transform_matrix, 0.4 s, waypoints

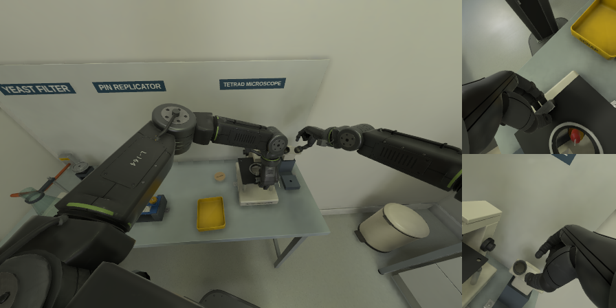R 679 -83 240, 14 35 -93, 85 43 30, 16, tips 13 19 104, 13 59 105, 5 37 62, -9 34 55, -18 33 50. L 532 32 136, 44 17 -88, 82 33 47, 12, tips 13 -27 104, 20 -50 105, 5 -51 106, -9 -36 47, -19 -35 43. Base. Camera 134 25 635, 69 23 -69, 32 -95 0
right matrix: -0.506 0.851 0.142 0.679 0.829 0.434 0.352 -0.083 0.237 0.296 -0.925 0.240; gripper: 0.016; thumb: 0.013 0.019 0.104; index: 0.013 0.059 0.105; middle: 0.005 0.037 0.062; ring: -0.009 0.034 0.055; little: -0.018 0.033 0.050
left matrix: -0.374 0.816 0.440 0.532 0.927 0.332 0.173 0.032 -0.005 0.473 -0.881 0.136; gripper: 0.012; thumb: 0.013 -0.027 0.104; index: 0.020 -0.050 0.105; middle: 0.005 -0.051 0.106; ring: -0.009 -0.036 0.047; little: -0.019 -0.035 0.043
base: 0.000 0.000 0.000

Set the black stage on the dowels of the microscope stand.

right matrix: -0.506 0.851 0.143 0.679 0.830 0.435 0.350 -0.083 0.236 0.296 -0.926 0.240; thumb: 0.012 0.019 0.104; index: 0.012 0.060 0.105; little: -0.017 0.034 0.049
left matrix: -0.339 0.844 0.415 0.537 0.941 0.313 0.132 0.034 -0.018 0.435 -0.900 0.134; gripper: 0.000; thumb: 0.014 -0.044 0.098; index: 0.019 -0.043 0.103; middle: 0.004 -0.039 0.100; little: -0.018 -0.035 0.043
